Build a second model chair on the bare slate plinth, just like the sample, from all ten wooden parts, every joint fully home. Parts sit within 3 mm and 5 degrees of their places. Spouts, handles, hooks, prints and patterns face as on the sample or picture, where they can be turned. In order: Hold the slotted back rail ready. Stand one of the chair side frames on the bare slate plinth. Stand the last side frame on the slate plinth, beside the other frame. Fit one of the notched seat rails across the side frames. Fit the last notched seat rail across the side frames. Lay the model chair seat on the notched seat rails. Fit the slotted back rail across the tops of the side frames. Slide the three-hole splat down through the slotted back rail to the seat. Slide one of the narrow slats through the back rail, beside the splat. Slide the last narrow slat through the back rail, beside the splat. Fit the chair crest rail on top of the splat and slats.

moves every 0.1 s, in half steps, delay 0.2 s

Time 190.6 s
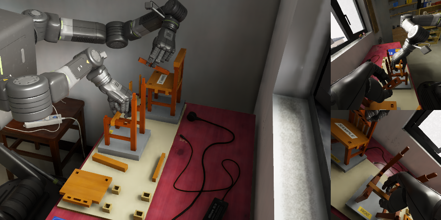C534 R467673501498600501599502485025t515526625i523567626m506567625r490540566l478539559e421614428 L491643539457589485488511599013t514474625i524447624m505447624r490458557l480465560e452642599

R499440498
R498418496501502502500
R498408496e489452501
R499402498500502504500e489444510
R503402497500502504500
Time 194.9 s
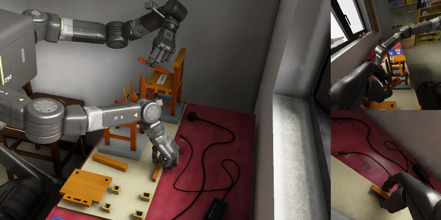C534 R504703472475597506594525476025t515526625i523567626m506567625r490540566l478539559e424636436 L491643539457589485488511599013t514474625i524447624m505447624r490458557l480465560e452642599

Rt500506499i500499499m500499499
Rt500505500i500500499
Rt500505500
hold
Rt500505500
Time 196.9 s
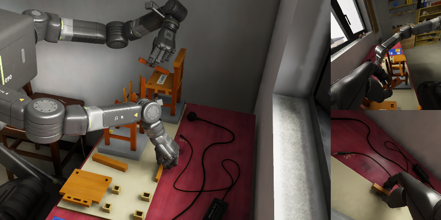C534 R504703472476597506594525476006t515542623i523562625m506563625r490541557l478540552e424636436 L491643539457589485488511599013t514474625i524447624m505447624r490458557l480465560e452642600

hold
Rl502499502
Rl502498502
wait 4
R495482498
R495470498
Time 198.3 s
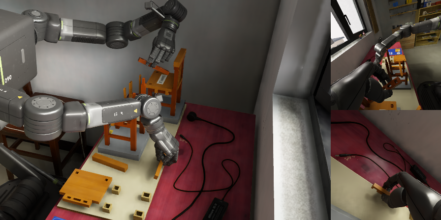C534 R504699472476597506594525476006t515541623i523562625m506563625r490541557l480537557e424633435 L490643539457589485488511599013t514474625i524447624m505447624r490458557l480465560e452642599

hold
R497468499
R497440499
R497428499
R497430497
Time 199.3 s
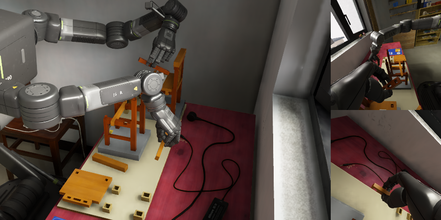C534 R504676472476597506594525476006t515541623i523562625m506563625r490541557l480537557e424622433 L491643539457589485488511599013t514474625i524447624m505447624r490458557l480465560e452642599

R497430499501500502500
R497430499
R497430499
R497428497
R497432499
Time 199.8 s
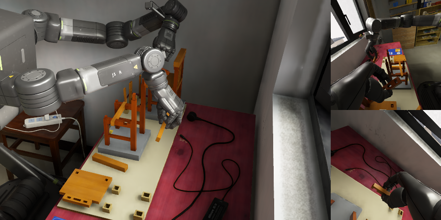C534 R504657472475596507593526476006t515541623i523562625m506563625r490541557l480537557e424613435 L491643539457589485488511599013t514474625i524447624m505447624r490458557l480465560e452642600

R495436503
R492438506e498464519
R487444510498500501500
R481452516
R474464525
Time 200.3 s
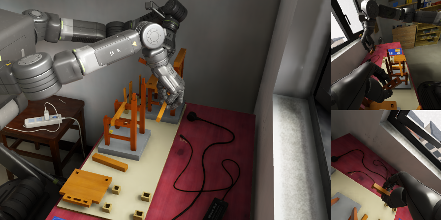C534 R503640473475596507593526476006t515541623i523562625m506563625r490541557l480537557e423604439 L491643539457589485488511599013t514474625i524447624m505447624r490458557l480465560e452642599

R469474532
R461488540
R456494547
R453496551
R453496551501500502500
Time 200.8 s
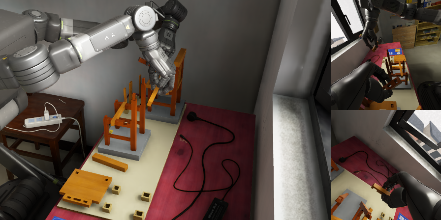C534 R496634482474597506593526476006t515541623i523562625m506563625r490541557l480537557e422599440 L491643539457589485488511599013t514474625i524447624m505447624r490458557l480465560e452642599

R455498550e499492507
R457500549e500492509
R460508543e501498506
R465516538e503502507
R471532529
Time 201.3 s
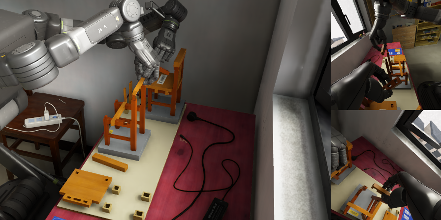C534 R484634496474596506593527476006t515541623i523562625m506563625r490541557l480537557e421597440 L491642539457589485488511599013t514474625i524447624m505447624r490458557l480465560e452642599

R481538520501500502500
R487548510
R490554507
R494560501
R496562500
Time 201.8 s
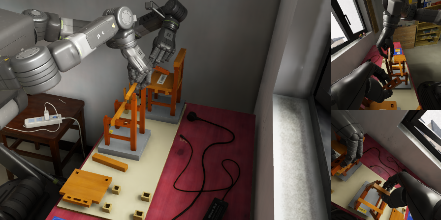C534 R479644502473596506593528476006t515541623i523562625m506563625r490541557l480537557e423601440 L491643539457589485488511599013t514474625i524447624m505447624r490458557l480465560e452642599

R497564499e504526494
R497564499
R498554496
R497546497
R497526497
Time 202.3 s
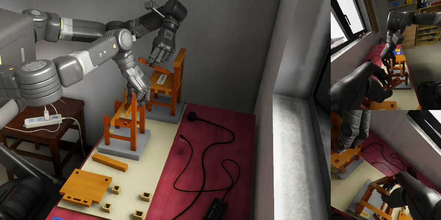C534 R478662502473596506593528476006t515541623i523562625m506563625r490541557l480537557e424609438 L491642539457589485488511599013t514474625i524447624m505447624r490458557l480465560e452641599

hold
hold
hold
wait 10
R494498501497502488500
R489496501494502478500
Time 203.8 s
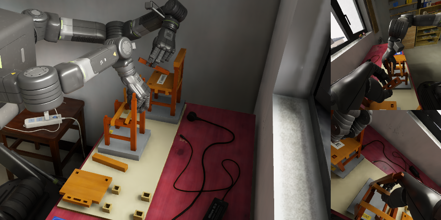C534 R478667502473596506593528476006t515541623i523562625m506563625r490541557l480537557e425612438 L491643539457589485488511599013t514474625i524447624m505447624r490458557l480465560e452642599

R486494502492502473500
R486496502492502473500
R487498501492502473500
R487498501491500476500
R491496500495500485500
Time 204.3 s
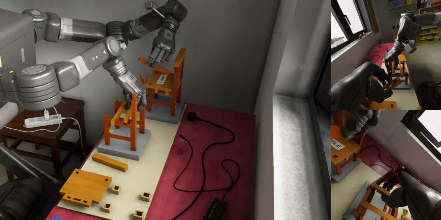C534 R477667503491600501596509473006t515541623i523562625m506563625r490541557l480537557e424610436 L491643539457589485488511599013t514474625i524447624m505447624r490458557l480465560e452642599

hold
hold
hold
R497498499
hold
hold
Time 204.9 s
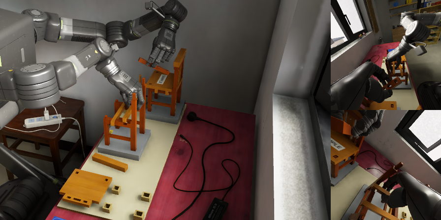C534 R476667503503600498596497473006t515541623i523562625m506563625r490541557l480537557e423609436 L491643539457589485488511599013t514474625i524447624m505447624r490458557l480465560e452642599

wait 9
R497502497499500498500e500496500
R497504497499498498500e499496498
hold
hold
hold
hold
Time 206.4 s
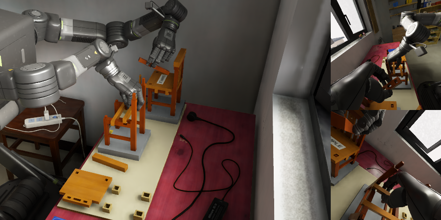C534 R476667503504600497596496474006t515541623i523562625m506563625r490541557l480537557e423609436 L491643539457589485488511599013t514474625i524447624m505447624r490458557l480465560e452642599

R499500498
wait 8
R497504499
R497512499
R497516499
R497514499
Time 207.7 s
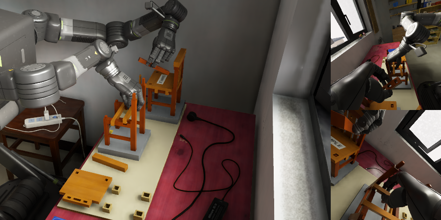C534 R476668503503600497596496474006t515541623i523562625m506563625r490541557l480537557e423609436 L491643539457589485488511599013t514474625i524447624m505447624r490458557l480465560e452642599

R497514499
R497514499
hold
hold
hold
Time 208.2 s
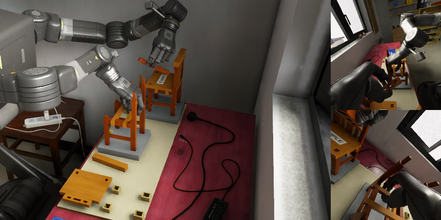C534 R476673503503600497596496474006t515541623i523562625m506563625r490541557l480537557e424612436 L491643539457589485488511599013t514474625i524447624m505447624r490458557l480465560e452642599

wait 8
Rt502512495i499492497m500493497l500499501
Rt500501500i500499500m500499500l500500501
Rt500499500i500501500m500501500l500501500
Rt500499500i500502500m500502500l500501499
Rt500499500i500502500m500502500
Rt500498500i500503500m500503500l501500500
R497498499t500497500
Ri500501500m500501500r500500501
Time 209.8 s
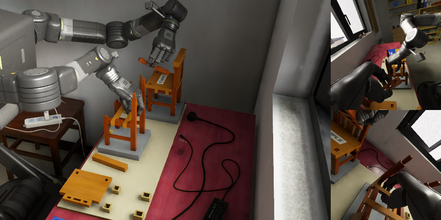C534 R476673503503600497596496474011t514539624i523565625m506565625r490541557l479538556e424612436 L491643539457589485488511599013t514474625i524447624m505447624r490458557l480465560e452642599

Rt501494500i500499500m500499500r500498503l500500501
Rt501494500i500498500m500497500r500499506l500501502
Rr500500504l500501502
Rt500497500r500500503l500501502
Rr500500502
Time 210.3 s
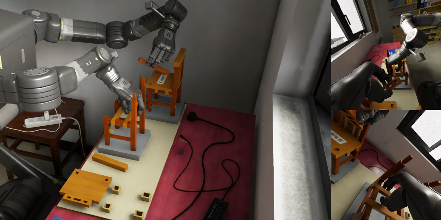C534 R476673503503600497596496474018t515532624i523565625m506565625r490540561l479538558e424612436 L491643539457589485488511599013t514474625i524447624m505447624r490458557l480465560e452642599

hold
Rr500500502
Rm501499500
Rt500499501
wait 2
R493472499
R484448503m500499499
R456454509e494470501
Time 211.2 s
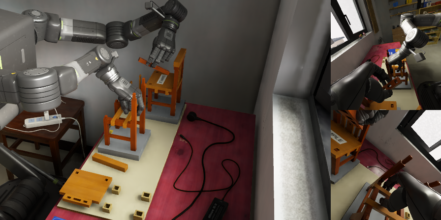C534 R476673503503600497596496474020t515530625i523564625m507564626r491540565l479539559e424612436 L491643539457589485488511599013t514474625i524447624m505447624r490458557l480465560e452642599

R436478514m499499499r500500501e496478500
R453492508m499501500
R481498502
R497498499
hold
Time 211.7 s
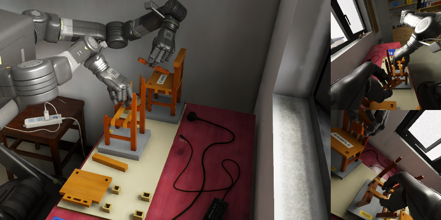C534 R466665505504600497596496474020t515529625i523565625m506564625r491540565l479539560e423607436 L490643539457589485488511599013t514474625i524447624m505447624r490458557l480465560e452642599

hold
Rt500493501i501510501m501504501r499500502
Rt499472501i500528499m501522501r499502516l500499505
Rt499452494i499553489m500540497r496524541l499507529
Rt500448485i498549485m498552488r496566545l494540545
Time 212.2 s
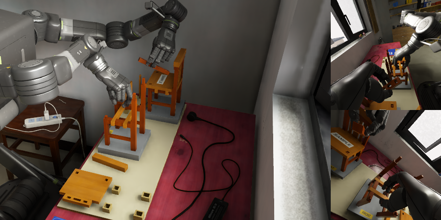C534 R466665505503600497596496474027t515526625i524570626m506567625r490540567l479539560e423607436 L491643539457589485488511599013t514474625i524447624m505447624r490458557l480465560e452642599

Rt501460481i497537483m497542485r497581525l489578525
Rt500478485i498518489m498525488r499563501l491578497
Rt500491492i499508494m499513491r502529491l494549479
Rr501514492l501515488
R493498499500502500500t501503503i500496503m500498502r501503500l502501499
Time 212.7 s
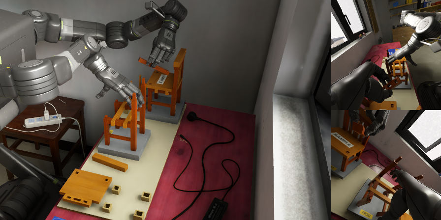C534 R466665505503600497596496474096t515465608i521629608m504626612r486620610l469616593e423607436 L491643539457589485488511599013t514474625i524447624m505447624r490458557l480465560e452642599

R472498502500512500500t500502502i500498502m500498502
R453498502500522500500t500507504i500495503m500496502
R448498489502526499500t500502502i500497502m500498501
R455496470502528499500t500506504i500497502m500498501
R461498454500528500500t500499500i500500501e492496484
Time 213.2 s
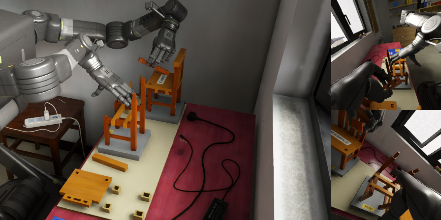C534 R459665506503600497593496463096t515468610i521626610m504626611r487626609l470621588e424606438 L491643539457589485488511599013t514474625i524447624m505447624r490458557l480465560e452642599

R464498446501526502500t500502501i500499500e485480476
R465498443501526502500t500509505i500495502m500497501e478456477
R468498444500526500500t500501500i500499500m500501500e475448483
R469498444498526501500t500505503i500497502m500499501e475456479
R470498441501528502500t500508504i500495503m500498501e471460476
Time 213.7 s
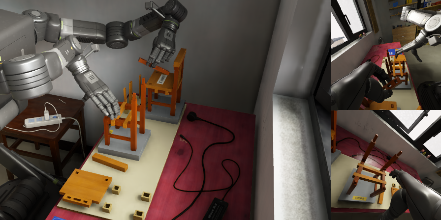C534 R450665493503600498581496441096t515475614i521622612m504624612r487626609l470621588e420601433 L491643539457589485488511599013t514474625i524447624m505447624r490458557l480465560e452642599

R474500439501528502500e474476472
R478496438500526500500t500492496i500504498m500501500e475490465
R480496439500526500500i500507497e474492463
R482498438501528502500e470478472
R487498438501526502500t500495497e468478473
